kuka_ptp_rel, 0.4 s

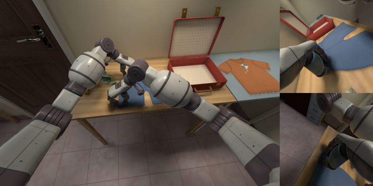R joints 65 26 -52 110 65 -78 -29, 571 71 21, 0 -1 -100, -1 100 -1, 23, tips 22 36 153, 30 80 155, 6 79 154. L joints 73 17 -38 75 72 -83 -56, 787 -1 22, -1 -5 -100, -1 100 -5, 24, tips 21 -34 154, 30 -79 155, 6 -79 154. Torso joints 435. Base. Head -6 54. Camera 208 -8 600, 59 -6 -81, -10 -99 0

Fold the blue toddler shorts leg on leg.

R: PTP_REL {A1 -0.16, A2 0.59, A3 0.26, A4 0.29, A5 0.36, A6 0.03, A7 -0.29}
R: GRIP(9.9)
R: SET_thumb({thumb_x 0.0, thumb_y 4.7, thumb_z -0.2})
R: SET_index({index_x 0.0, index_y -7.1, index_z -0.2})
R: SET_middle({middle_x 0.0, middle_y -6.1, middle_z 0.1})
L: PTP_REL {A1 0.23, A2 -0.43, A3 -0.34, A4 -0.18, A5 -0.46, A6 0.11, A7 0.33}
L: GRIP(8.3)
L: SET_thumb({thumb_x 0.1, thumb_y -6.7, thumb_z -0.6})
L: SET_index({index_x 0.0, index_y 6.4, index_z 0.2})
L: SET_middle({middle_x 0.0, middle_y 5.9, middle_z 0.1})
